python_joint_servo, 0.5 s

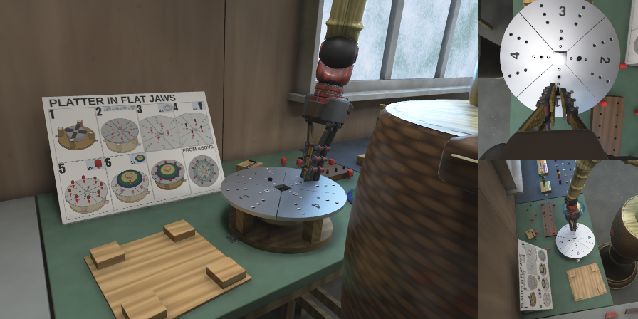R joints 15 31 30 106 31 21 -148, 471 -65 936, -5 20 -98, 98 22 0, 9. Torso joints 412. Camera -98 412 1202, 85 -43 -32, -44 -90 3
arm.servo_j([0.263, 0.545, 0.529, 1.847, 0.545, 0.362, -2.577])
arm.gripper.move(0.009)
torso.move(0.412)

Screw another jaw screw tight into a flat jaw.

arm.servo_j([0.261, 0.545, 0.529, 1.848, 0.544, 0.359, -2.575])
arm.gripper.move(0.014)
